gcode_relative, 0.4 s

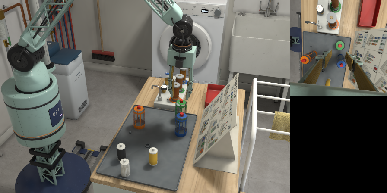R 813 71 190, 1 -1 -100, 100 -1 1, 62. Base. Camera 1035 -1215 1035, -25 79 -55, 96 29 -2

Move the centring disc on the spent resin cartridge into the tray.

G91 G1 X-30.6 Y90.6 Z5.6
